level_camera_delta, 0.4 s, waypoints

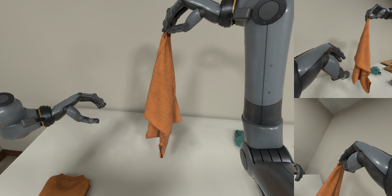R 62 60 452, -66 68 31, -49 -70 52, 0, tips 15 47 120, 24 52 123, 6 58 124, -13 51 121. L -170 313 393, 83 54 13, -19 49 -85, 44, tips 17 -17 124, 26 -77 125, 6 -77 125, -15 -77 121. Base. Head -4 33. Camera 1473, 0 54 84, 100 0 0

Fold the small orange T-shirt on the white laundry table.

R505496496509479492500t506522488i499485493m500490495r500500500 L500508496490500486499t500500500i500501500m500500500r500500500 B500500500 E500499
